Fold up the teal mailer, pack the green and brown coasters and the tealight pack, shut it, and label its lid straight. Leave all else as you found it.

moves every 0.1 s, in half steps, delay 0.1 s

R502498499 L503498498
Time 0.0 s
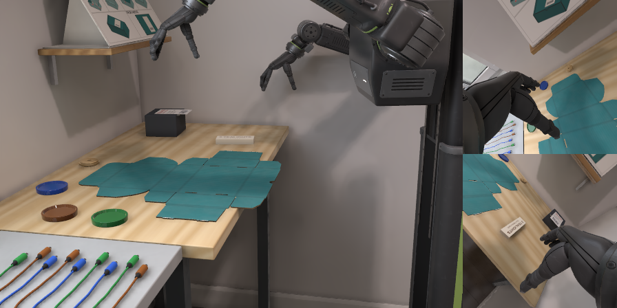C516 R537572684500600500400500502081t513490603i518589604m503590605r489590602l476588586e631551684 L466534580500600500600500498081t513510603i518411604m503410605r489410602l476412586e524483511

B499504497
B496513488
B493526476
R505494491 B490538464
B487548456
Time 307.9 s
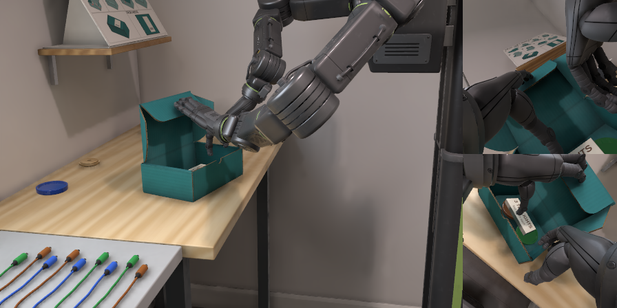C516 R503590582512599499402513515060t512503604i517575605m503576605r489576602l477578591e532509646 L475580573445560559546580461081t512531589i517390590m503386589r490387586l474395570e529545471

Lm500509504
Lm500509505r499505504
Li500499499m499509504
Rm501505502
Lr500503502
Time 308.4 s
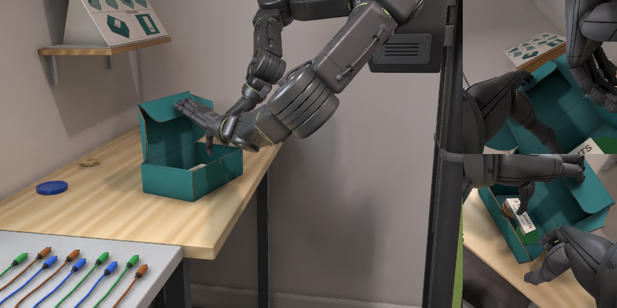C516 R503590582512599499402513515060t512503604i517575605m503576605r489576602l477578591e532509646 L475580573445560559546580461081t513531589i517390590m504390591r489390589l474395570e529545471

hold
L500504502r500502501
L511492494e497488490
L523478489r501502500
L526460486m500504502r501501500
L521452489
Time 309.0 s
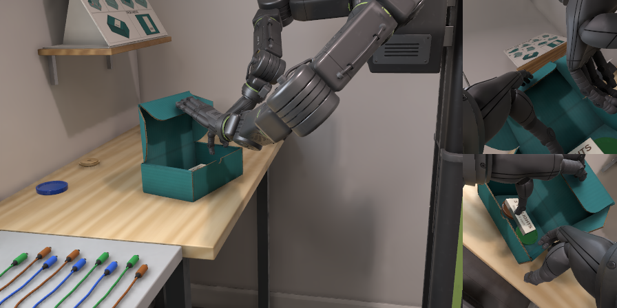C516 R503590583512599499402512515060t512503604i517575605m504575605r489576602l477578591e532509646 L477578572445560559546580461081t513531589i517390589m503392592r489391589l474395570e529543469

L513462494m500501501r500498499
Rm500506501 L506480499r500497499
Lm500499500
Lr500499499
Lm500499499
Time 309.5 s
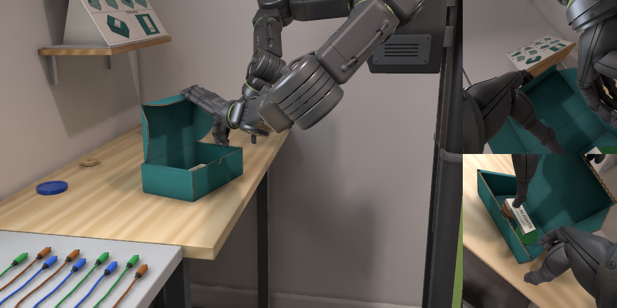C516 R503590582512599499402512515060t512503604i517575605m503575605r489576602l477578591e532509646 L480571570446561558547579461081t513531589i517390589m503393593r490389588l474395570e530539466

Lm500499499
Lm500499499
L498500502m500499499
Rm500506502 L499500504
L499500504
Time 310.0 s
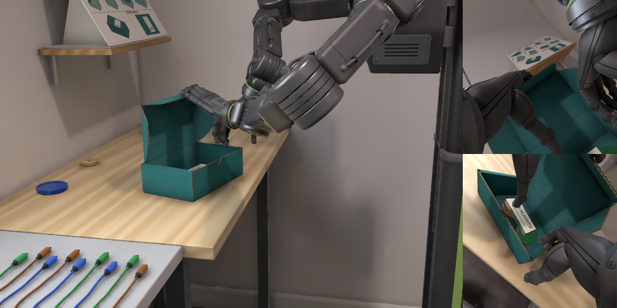C516 R503590582512599499402513515060t512503604i517575605m503576605r489576602l477578591e532509646 L480571570446561558547579461081t513531589i517390589m503390591r490389588l474395570e530539466

hold
Lm501500501
Rm500507501
hold
R507496503 L513486492t500495505i500506505r500505504l501504504
R513472506 L541458474t500490508i500511508m500501500r500510508l502508509
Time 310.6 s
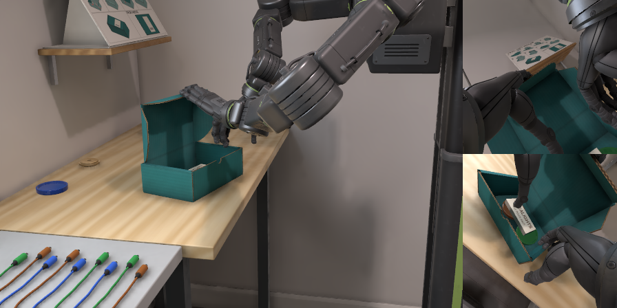C516 R503590582512599499402512515060t512503604i517575605m503576605r489576602l477578591e532509646 L479572570446561558547579461081t513531589i517389589m504389591r490389588l474395570e529540466

R519446507498500498500e504452516 L553434448t500489509i500512510r500511509l502509509
R523428509496498501500m500498500e506422511 L541430421i500512509r500511508l501508508
R524428511496498501500m500495499e511426519 L514438399t500496503i500513508r500512507l501510508
R520434515494498501500m500494499e518442528 L484456387t500497501i500515506r500513505l500510508
R511442521490496503500 L460466391500502498500t500496502i500516504r500512503l500509506
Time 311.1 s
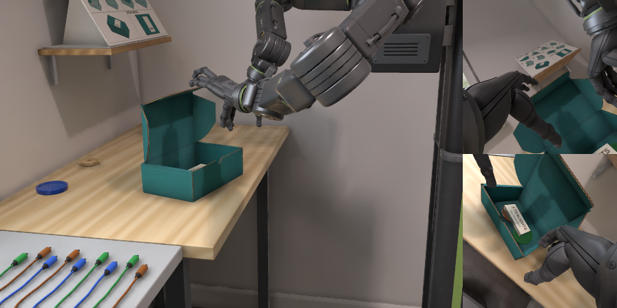C516 R507578584513599497402513514061t512503604i517575605m503578606r489576602l477578591e533498649 L486559555446561558547579461081t513519599i517408603m504390591r490406600l476408583e537528453

R500452526485494506500 L442474407497504494500t500494503r500510501l500510505
R490464530479492509500e542502569 L440480434492508489500t500493504l500509504
R482468533477490509500e549510574 L445484465487516480500t500493503i500503500r500506500l500503501
R482474531477490509500e547510564 L456488488484520476500t500491502i500503499r500506500l500502501
R485480524483492508500 L465492499487516478500t500488501l500502501
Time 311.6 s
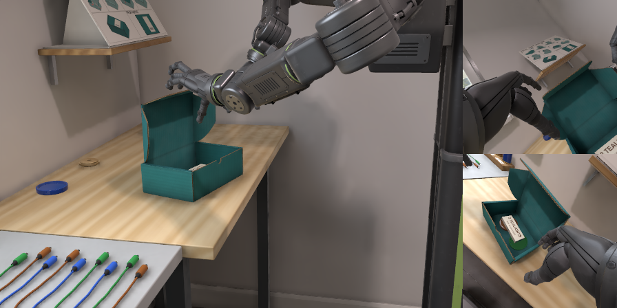C516 R506569589508599486401510508060t512503604i517575605m503576605r489576602l477578591e541494662 L475554539453566559549575455081t512511603i517421606m504390591r490419602l477421590e545515446

R490484518487494506500 L470498502487510482500t500492501i500502500e489522510
R492486513489496506500 L476496503490508485500t500494500e492540513
R494486513489496506500 L480496503492510487500t500495501i500503501m500501501r500490500l500492496e492536511
R490484518487494506500 L477492507492516483500t501479500i500511500m500505503l500492496
R483480525481492509500 L464492513489520477500t500498500i500499500m500505505r500502500l500501501
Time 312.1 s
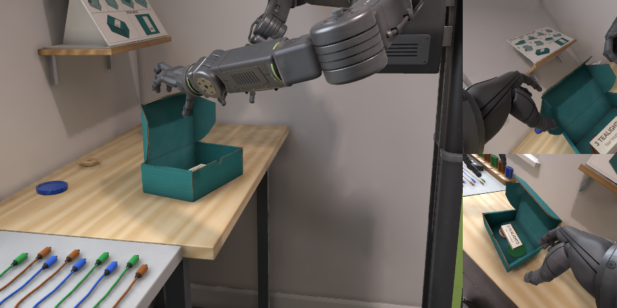C516 R502565593504596474400505502060t512503604i517575605m503576605r489576602l477578591e548495670 L468554539472578556555561443077t513498605i517426606m504390591r490418602l477419589e543519448

R476476528477492509500 L452492519484522472500m500510508r500505500l500502501
R474476530475492510500 L446494520481524468500m500511508
R472476528475490512500 L446494520479524469500m500512508r500503500l500503501
R471476526477490511500 L446494520479524469500m500512507
R463476521481492509500 L448494519479524469500m500512504
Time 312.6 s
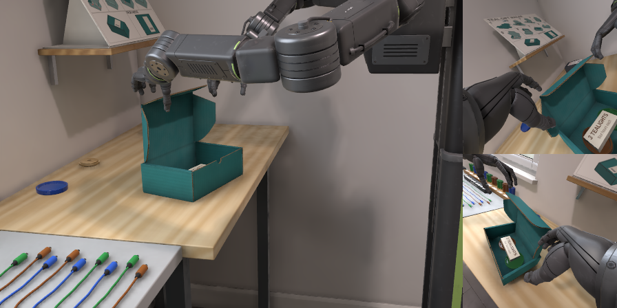C516 R496559598500591458400497494060t512503604i517575605m503576605r489576602l477578591e557497678 L458553543501588548554540426069t513496605i517424606m504405602r490422602l477421590e530524457

R446474518e493478493 L449494521481526468500m499512502l500501501
R435478515e477466479 L450496519481526468500m499512500
R431484512e465468469 L456498518479526469500t500490500i500504500m500501500
R435496511e465478467 L460510518482522470500t502471496i500515499m500504500e429464625
R441508508e463488465 L462526518484518476500t500502500i500499500m500504500e440458634
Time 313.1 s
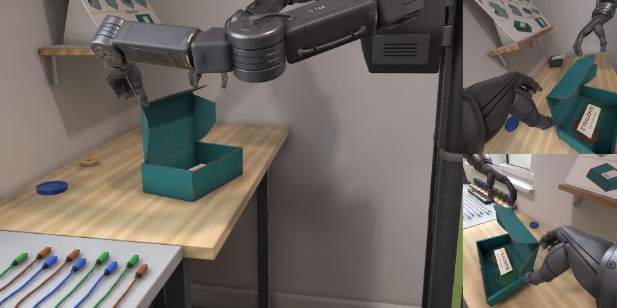C516 R483555601499588452400494492060t512503604i517575605m503576605r489576602l477578591e556492677 L447553546532589532544516412057t513492605i517426606m503419605r490424602l477422591e511522479

R456510506 L469528512488510486500m500506500
hold
R494500501
L504500497498500502500
hold
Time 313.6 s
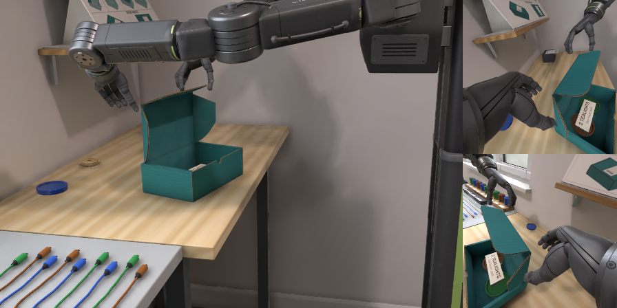C516 R475557603499588452400494492060t512503604i517575605m503576605r489576602l477578591e551490672 L442557548542588524540506408060t512496605i517424606m503424605r490424602l477422591e503516498

hold
hold
L504498501
R504500497
hold
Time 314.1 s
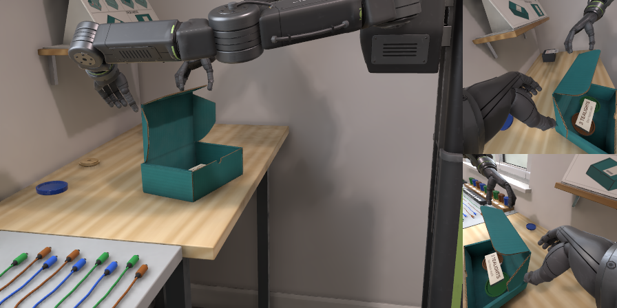C516 R475557603498588452400494492060t512503604i517575605m503576605r489576602l477578591e551491672 L442557548542588524540506408060t512497605i517424606m503424605r490424602l477422591e503516499

R504500497
hold
hold
R510516497503500504500 L512518496503500506500
R515530492505500507500 L521534491505500509500e514520458
R518538485505500509500 L529542490508498511500e520524443
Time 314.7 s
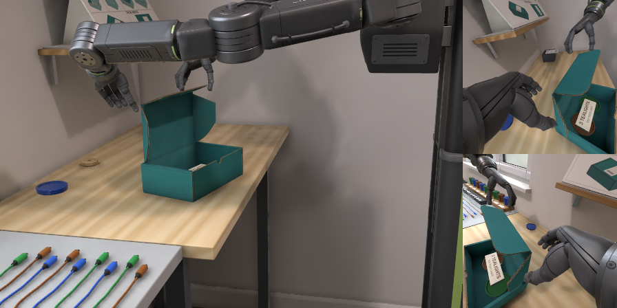C516 R476558602498588453401494492060t512503604i517575605m503576605r489576602l477578591e551492672 L442558548541588524539507408060t512497605i517424606m503424605r490424602l477422591e503517497

R515532480505500509500 L534538497507498509500
R511526476503500508500 L534524509505500507500
R506520473503498508500 L533512520
R502512471 L532504526503500504500
R498506470501500504500 L532502528
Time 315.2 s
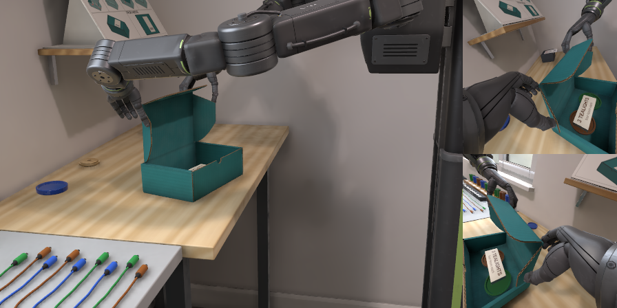C516 R478564598493589456401488492060t512503604i517575605m503576605r489576602l477578591e550502673 L448565548535590528539513409060t512497605i517424606m503424605r490424602l477422591e508521486

R497502468501500504500 L532500528502500502500
R497502468503500504500 L530500524502500502500
R499500478t501501500 L523500517t501498500
Ri501499500 Lt501490500i500504500m500503500r500505500l500503501
Lt501481499i500509500m500505499l500505501
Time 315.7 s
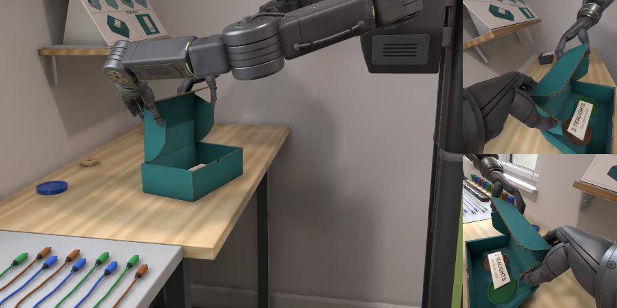C516 R477566591491590457402485491061t512502604i517576605m503576605r489576602l477578591e547506670 L454566554533590529539515409061t512498605i517424606m503424605r490424602l477422591e510522482

Rt501502500 Lt501480499i500510500m500505499
Lt501492500i500505500m500502500
Lt500496499i501508499m500506500r499507500l500506500
Lt500500499r499509500l500508500
R502498500 L504498499i501506500r500508500l500507500
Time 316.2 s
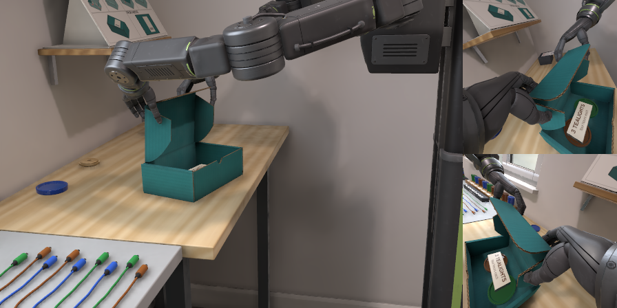C516 R477566591491590457402485491060t512503604i518576605m503576605r489576602l477578591e547506670 L454566555533590529539515409042t513484604i517428606m503429605r490429602l477428592e510522482

Lt499500500i500504500r500505500l500504500
Li500503500
Lt500500501i500502500
L504498499t501500500
hold
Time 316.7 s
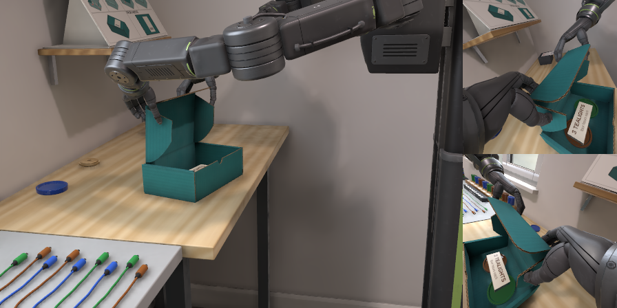C516 R477566591491590457402485491060t513503604i518575605m503576605r489576602l477578591e547506669 L455566554533590529539515409041t512487604i517432605m503435605r489438602l477436592e510522481

Rt501501501 Lt501500500
hold
hold
Li500501500
R509504495503500506500 L510502497503498506500
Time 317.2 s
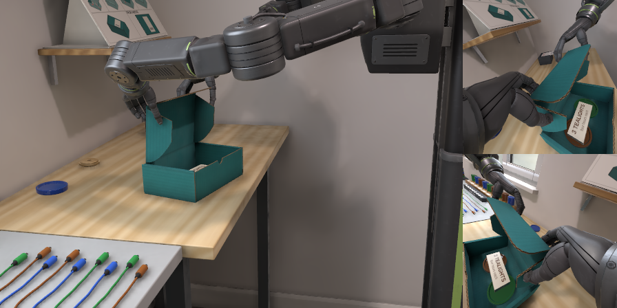C516 R477566591491590457402485491060t513503605i518575605m503576605r489576602l477578591e547506669 L455566554533590529539515409043t512488604i518432605m503435605r489439602l477436592e510522481

R520512487508496517500 L522508487508496513500
R529520480516496526500t500502500 L533516479513496522500
R533526479519496534500t500501499e508558499 L539522476518498530500
R534528481519500536500 L537526479521498535500
R532530483519500538500t500505500i499495500m500498500r500496500l500496501 L536532483521500537500
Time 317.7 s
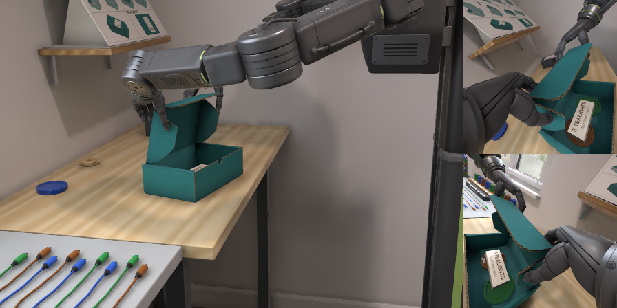C516 R481569588477591466405471486059t513504605i518576605m503576605r489576602l477578591e548513670 L459569551519591537538528412043t512488604i517430605m503435605r489439602l477436592e516525473

R530532484519500538500t501513500i499491500m500496499r500494500l500494501 L534536485521500537500
R528534484519500538500 L530536486521500537500
R526534486519500538500t500509500i500492500m500495500r500496500l500496500 L528536486521500537500
R526534486521500535500t499503500i501493500m500495501r500493500l500493500e507556479 L527536488521500537500
R525534488521500535500t499500500r500493500l500493500e505550477 L527536488521500537500
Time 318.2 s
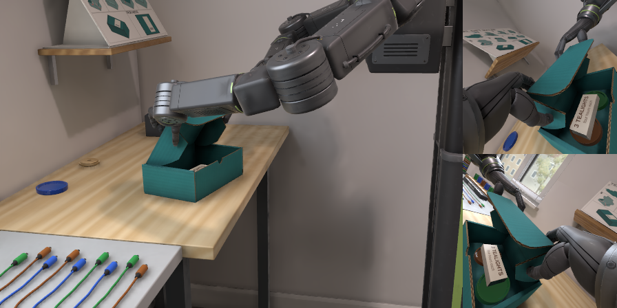C516 R486576585451585479417448480045t513513605i517570605m503570605r489569602l477570592e551528668 L465576548493585552526552419043t512489604i517431605m503435605r489439602l477436592e528533463

R525536488521500535500t499499500m500497500r500494500e505550475 L525536488521500537500
R521530491516500530500t500498500i500496500e505542479 L521530491517500532500
R513518494 Lt500499500
Ri500497500 L506506499
Rt501500500i500498500m500501500
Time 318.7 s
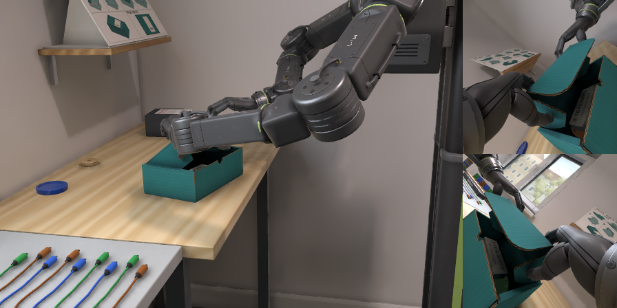C516 R489581583434575489430434473045t512510605i518568605m503567605r489562602l477564592e552537664 L468581546475575562513566426043t513489605i517431605m503435605r489439602l477436592e538544461

Rt501500500 L502500502
Rt501499500
hold
hold
L501500504
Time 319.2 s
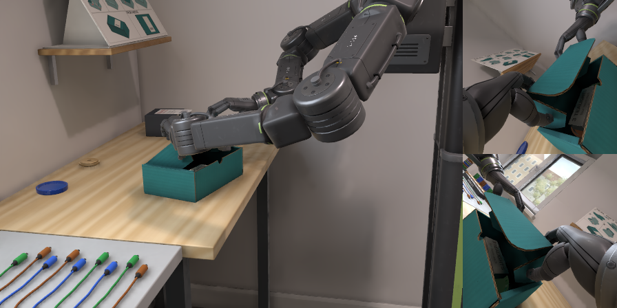C516 R490582583434575489430434473046t512509605i518568605m503568605r489562602l477564592e552538663 L468582546475574562513566426043t512489605i517431605m503435605r489439602l477436592e539544461

hold
hold
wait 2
Le488484498
Le477466493
L502498502e470452490
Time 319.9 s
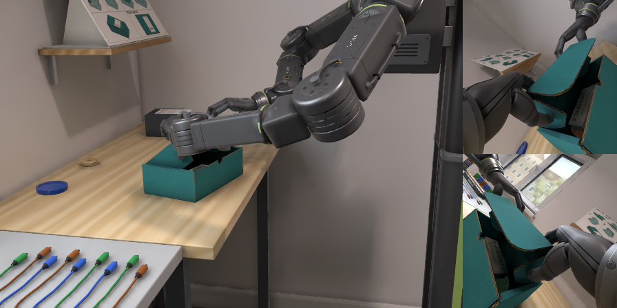C516 R490582583434575489430434473046t512509605i518568605m503568605r489562602l477564592e552538663 L468582546475574562513566426043t512489604i517432605m503435605r489439602l477436592e538543461

Le469450492
Le469452496
Le468454501
Le470456502
Le470456504
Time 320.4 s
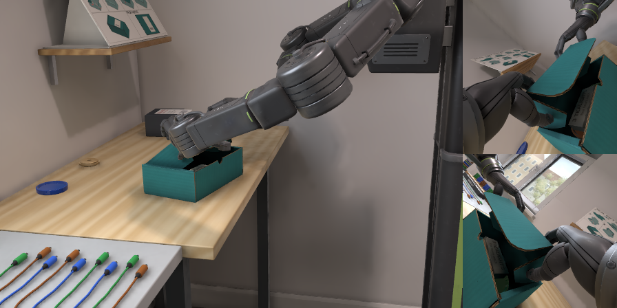C516 R489582583434575489430434473046t512509605i518568605m503568605r489562602l477564592e552538663 L468582546475574562513566426043t512489605i517432605m503435605r489439602l477436592e532533460

Le469456508
L502500502500500500500e469456510
Le466454515
Le464454519
L499484492e473450512
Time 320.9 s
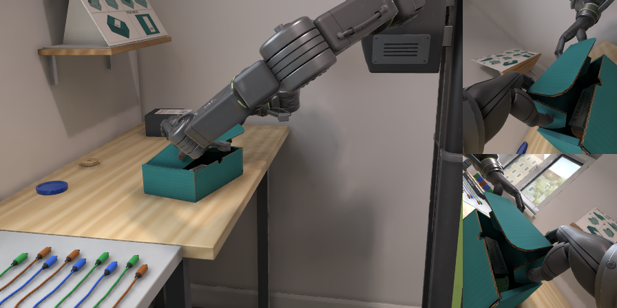C516 R490582583434575489430434473046t512509605i518568605m503568605r489562602l477564592e552538663 L468582546475574562513566426043t512489604i517432605m503435605r489439602l477436592e525523461

L490454473
L499428468
L526420482498496498500t501504500i500496500m500494501r500489500l500490500
L543432502493492493500t500509500i500492500m500490501r500486500l500486499
L541452516486484488500r500487500
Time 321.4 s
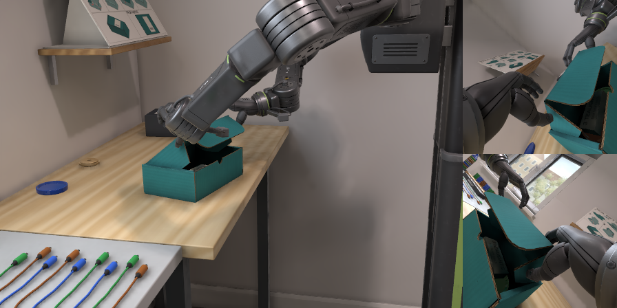C516 R489582583434575489430434473047t512509605i518569605m503568605r489562602l477564592e552537663 L468572542475575562513566426044t512489605i517432605m503434605r489436602l477434592e526511458

L531470522481476482500t500505500
L527482522477472481500
L526484525477472479500
L528484526477472479500
L528486528477472479500
